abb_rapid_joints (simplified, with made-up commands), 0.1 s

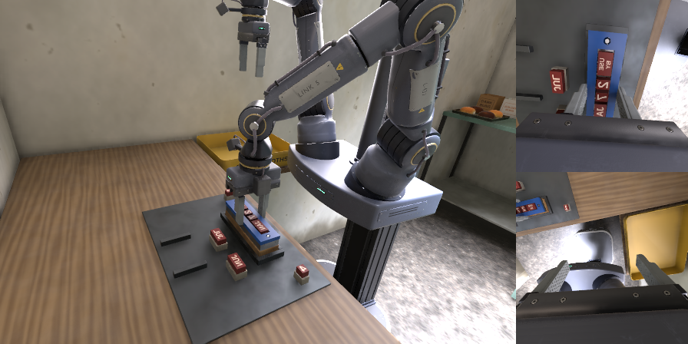R joints -31 5 1 92 -17 93 33, 350 -134 1202, 0 0 -100, 0 -100 0, 110. L joints 0 36 10 104 -35 50 -51, 457 167 921, 0 0 -100, -99 -11 0, 47. Torso joints 536. Camera 690 661 1295, -40 -81 -43, -91 41 7
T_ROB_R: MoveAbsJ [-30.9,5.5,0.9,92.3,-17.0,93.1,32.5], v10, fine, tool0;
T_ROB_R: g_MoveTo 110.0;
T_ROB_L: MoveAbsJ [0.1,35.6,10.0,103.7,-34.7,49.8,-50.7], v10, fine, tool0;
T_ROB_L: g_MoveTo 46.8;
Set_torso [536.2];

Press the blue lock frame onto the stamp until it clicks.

T_ROB_R: MoveAbsJ [-30.9,5.5,1.0,92.1,-17.0,93.3,32.5], v20, fine, tool0;
T_ROB_L: MoveAbsJ [0.2,35.4,10.2,103.6,-34.3,50.3,-51.1], v10, fine, tool0;
T_ROB_L: g_MoveTo 36.8;
